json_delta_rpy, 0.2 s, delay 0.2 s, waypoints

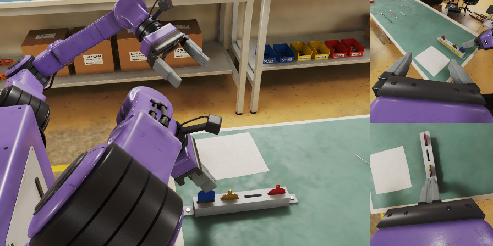R 427 93 80, 52 -2 -85, -3 -100 0, 0. L 440 356 187, 60 -64 -48, -76 -65 -8, 94. Camera 309 -398 605, 12 79 -60, 99 -16 -2

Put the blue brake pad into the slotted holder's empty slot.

{"right": {"position": {"x": 0.0, "y": 0.0, "z": -10.0}, "rotation": {"roll": 0.2, "pitch": -0.3, "yaw": 0.4}}, "left": {"position": {"x": -0.1, "y": -0.2, "z": 0.2}}}
